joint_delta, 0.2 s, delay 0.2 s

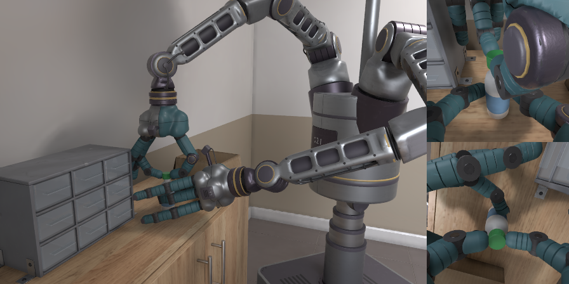R joints -38 80 -46 63 -147 -56 -149, 817 66 110, -1 0 -100, 87 -50 0, 22, tips 0 -28 207, 37 125 232, 0 23 210, -37 124 232. L joints 64 91 53 97 38 6 -64, 807 73 60, 64 -71 -30, -74 -67 0, 35, tips 0 33 231, 37 -136 228, 0 -30 233, -37 -125 232. Torso joints 192. Camera 1031 1057 442, -35 -91 -21, -94 35 0

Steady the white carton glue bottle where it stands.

R503507503499502508499485t500503499i500500500m500493497r500500500 L499500499498500500500485t500477492i500493496m500534487r500500500
